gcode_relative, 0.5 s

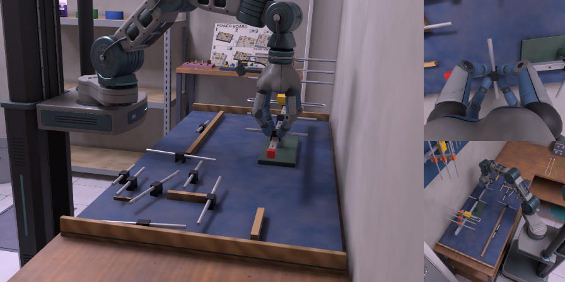R 634 -270 142, 0 0 -100, 79 61 0, 25, tips 0 -21 157, 21 0 157, 0 23 157, -21 0 157. Base. Camera 696 -1388 445, -18 94 -29, 98 20 3

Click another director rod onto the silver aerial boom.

G91 G1 X-0.2 Y0.4 Z-11.3 A0.0 B0.0 C0.0 S9.9
M100 (thumb) 0.0 1.9 -1.0
M100 (index) -3.3 0.0 -0.6
M100 (middle) 0.0 -2.1 -1.1
M100 (ring) 2.6 0.0 -1.5
